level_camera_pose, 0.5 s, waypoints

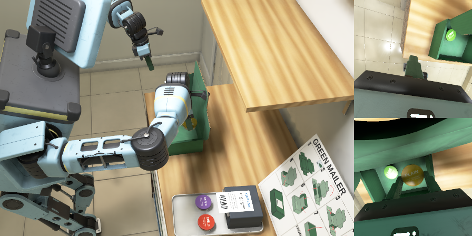R 56 1067 972, 20 98 3, 17 0 -98, 55. L -97 1032 1248, 29 95 -12, 13 -16 -98, 0. Base. Camera 1188, 1 73 68, 100 -1 0
R514767493520598503517500402055 L476758562529595488513484402000 B500500500

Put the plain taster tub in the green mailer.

R515787498520598504518500402051
